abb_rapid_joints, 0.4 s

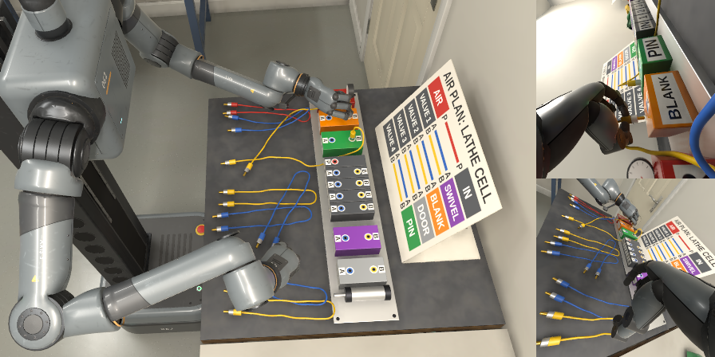R joints -15 60 7 121 84 -68 -39, 436 -348 136, -1 0 -100, 57 82 0, 39, tips 17 9 116, 27 84 117, 6 44 75, -13 40 67. L joints 8 22 -27 81 -24 5 -13, 668 156 86, 90 12 -41, -27 91 -32, 0, tips 16 -34 107, 25 -57 110, 6 -45 63, -14 -43 57. Torso joints 720. Base. Camera 451 -737 1137, -2 54 -84, 100 -4 -5
T_ROB_R: MoveAbsJ [-14.8,60.5,7.4,120.9,84.3,-68.1,-38.7], vmax, fine, tool0;
T_ROB_R: g_MoveTo 38.7;
T_ROB_R: Set_thumb [17.2,8.9,115.8];
T_ROB_R: Set_index [27.2,84.0,116.9];
T_ROB_R: Set_middle [5.6,44.0,74.6];
T_ROB_R: Set_ring [-13.1,40.1,66.9];
T_ROB_L: MoveAbsJ [7.9,22.0,-26.5,80.8,-23.7,5.2,-13.1], vmax, fine, tool0;
T_ROB_L: g_MoveTo 0.3;
T_ROB_L: Set_thumb [16.1,-33.9,107.4];
T_ROB_L: Set_index [24.8,-56.7,109.6];
T_ROB_L: Set_middle [5.6,-44.7,63.3];
T_ROB_L: Set_ring [-13.6,-43.1,56.5];
Set_torso [720.1];
Set_base [0.0,0.0,0.0];

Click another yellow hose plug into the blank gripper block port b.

T_ROB_R: MoveAbsJ [-14.7,60.5,7.4,120.9,84.3,-68.1,-38.7], vmax, fine, tool0;
T_ROB_R: g_MoveTo 38.8;
T_ROB_R: Set_thumb [17.0,8.5,116.2];
T_ROB_R: Set_index [27.1,83.6,116.8];
T_ROB_R: Set_middle [5.6,44.0,74.7];
T_ROB_R: Set_ring [-13.1,40.1,67.2];
T_ROB_L: MoveAbsJ [7.8,21.1,-26.0,79.5,-23.9,6.1,-13.9], vmax, fine, tool0;
T_ROB_L: g_MoveTo 0.0;
T_ROB_L: Set_thumb [18.9,-44.8,103.1];
T_ROB_L: Set_index [23.8,-45.7,103.1];
T_ROB_L: Set_middle [5.6,-44.7,64.0];
T_ROB_L: Set_ring [-13.6,-43.1,56.6];
